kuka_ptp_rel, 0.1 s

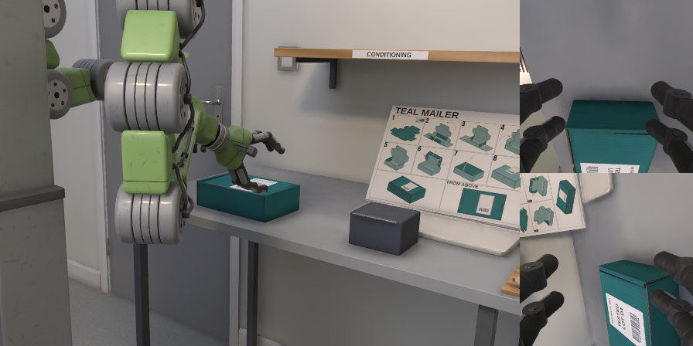R joints -36 -33 23 127 112 87 18, 457 -123 954, 85 -18 -50, -49 10 -87, 79, tips 18 -47 147, 18 47 147, -18 48 147, -18 -47 147. L joints 11 5 80 18 142 135 -58, 562 243 933, 0 -21 -98, 100 0 0, 73, tips 18 44 147, 18 -44 147, -18 -45 147, -18 44 147. Torso joints 699. Base. Camera -495 -848 1211, 77 60 -22, 62 -79 2

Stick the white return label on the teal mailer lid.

END
